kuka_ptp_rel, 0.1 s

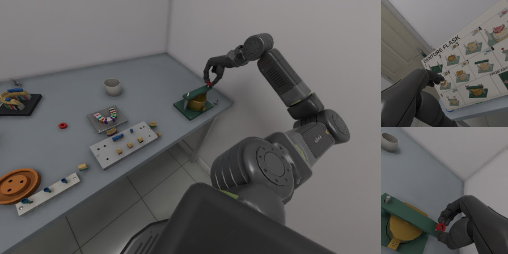R joints 115 123 -81 109 88 -70 3, 301 -621 878, 4 -2 -100, 95 -30 4, 14, tips 15 32 125, 24 60 125, 7 61 126, -10 41 60, -22 40 55. L joints 76 116 -37 141 83 -50 44, 396 362 970, 34 0 -94, -94 0 -34, 96, tips 15 12 123, 21 -106 124, 4 -106 125, -13 -107 122, -28 -104 102. Torso joints 132. Base. Head -60 43. Camera 153 -72 1200, 19 -63 -75, -84 -50 21

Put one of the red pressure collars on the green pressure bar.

R: PTP_REL {A1 -0.02, A2 0.15, A3 -0.64, A4 0.12, A5 -0.19, A6 0.63, A7 0.01}
R: GRIP(0.3)
